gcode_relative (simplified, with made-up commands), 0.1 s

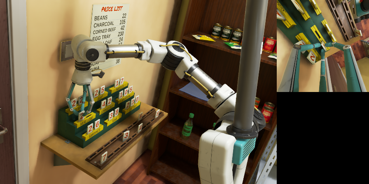R 648 130 130, -3 -3 -100, -62 78 0, 17, tips 0 -16 199, 14 8 199, -12 7 199. Base. Camera -80 733 711, 54 -72 -43, -74 -65 17

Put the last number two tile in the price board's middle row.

G91 G1 X0.1 Y0.9 Z1.4 A0.0 B0.0 C0.0 S30.4
M100 (thumb) 0.0 1.8 -0.1
M100 (middle) 2.1 -0.8 0.0
